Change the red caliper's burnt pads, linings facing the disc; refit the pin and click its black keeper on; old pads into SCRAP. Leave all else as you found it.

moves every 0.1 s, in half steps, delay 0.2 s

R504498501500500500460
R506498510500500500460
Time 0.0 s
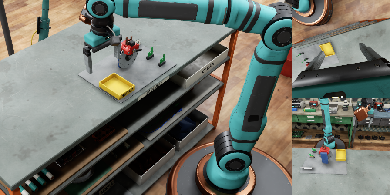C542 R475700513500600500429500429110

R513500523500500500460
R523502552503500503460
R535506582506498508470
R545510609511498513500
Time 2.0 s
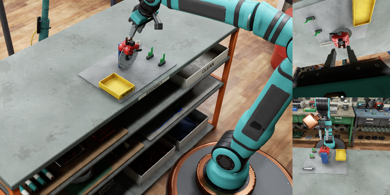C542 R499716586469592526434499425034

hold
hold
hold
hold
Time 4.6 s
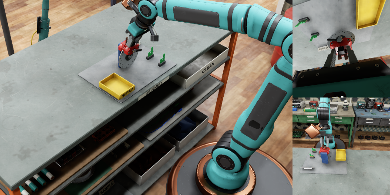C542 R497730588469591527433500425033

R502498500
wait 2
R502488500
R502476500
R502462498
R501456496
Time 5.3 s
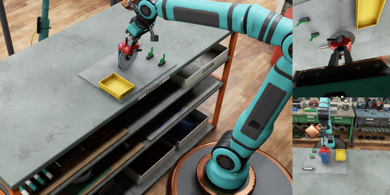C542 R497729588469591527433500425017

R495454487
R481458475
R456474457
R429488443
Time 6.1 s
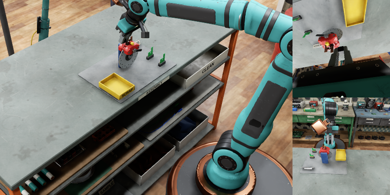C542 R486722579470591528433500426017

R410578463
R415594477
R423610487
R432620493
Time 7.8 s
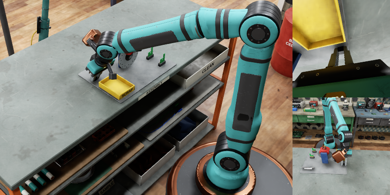C542 R458763570470591527433500425017

hold
R502498500
hold
hold
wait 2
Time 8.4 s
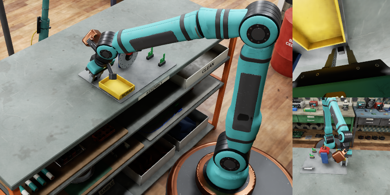C542 R458763570470591527433500425030

R504496501
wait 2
R502482500
R502466498
R509440496
R518418492500500500496
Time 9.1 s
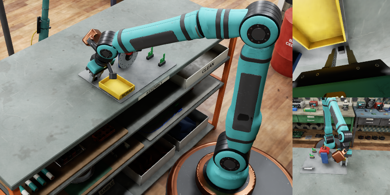C542 R459762570470591527433500425030

R534398487
R550382487
R567376493
R580376502
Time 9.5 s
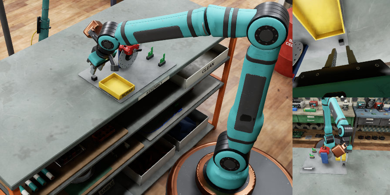C542 R461750569470591527433500425030

R588384510
R592392519
R598408528
R602426540
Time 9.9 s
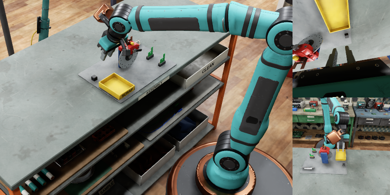C542 R473732569470591527433500425026

R605450553
R603472562
R591496562
R573512558
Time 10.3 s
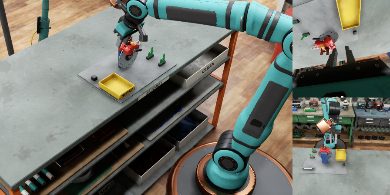C542 R488721575469591527433500425026

R546522543
R524526530
R511520517
hold
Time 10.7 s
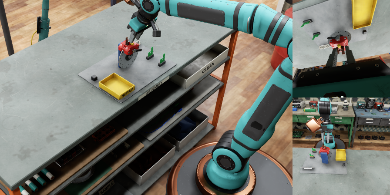C542 R499722584470591527433500425026

hold
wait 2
R498506502
R495516503
R493522503
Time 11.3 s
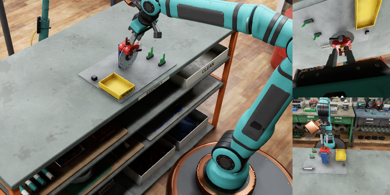C542 R500725586470591527433500425026

R493524503
R495522503
R498520502
hold
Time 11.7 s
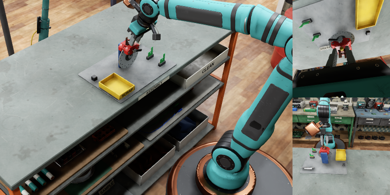C542 R499727586470591527433500425026

R500506500
hold
R500498500500502500474
hold
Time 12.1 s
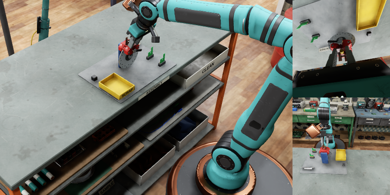C542 R498730586470591527433500425026

R502498498
hold
hold
hold
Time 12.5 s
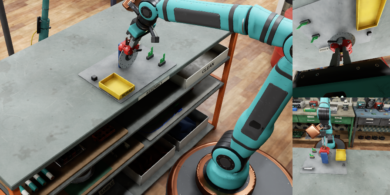C542 R498730587470591527433500426011

R518498484
R533498471
R544498461
R546498459
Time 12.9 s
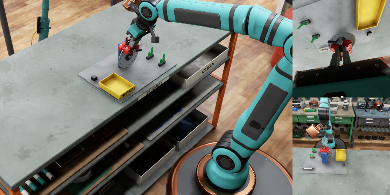C542 R498730586470591528433500426011

R536496467
hold
R508498492
hold
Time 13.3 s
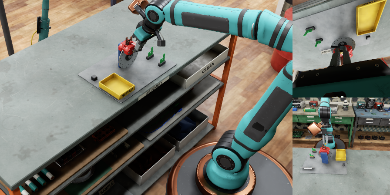C542 R504730581470591528433500426010

hold
hold
R497494485
R490490473
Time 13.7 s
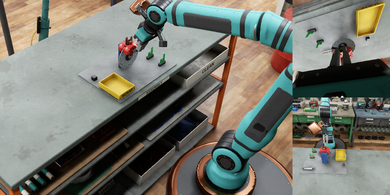C542 R505730580470591527433500426010

R469486456
R448488447
R424496446498498500500
R407504450495498497500
